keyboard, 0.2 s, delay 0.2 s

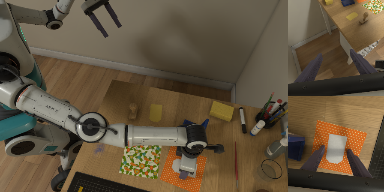R 154 831 277, 2 100 0, -27 0 -96, 70. L -160 641 890, 52 76 -39, -60 0 -80, 87. Camera 846, 0 80 60, 100 1 0

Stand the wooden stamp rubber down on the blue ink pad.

R> a1 r12 w1
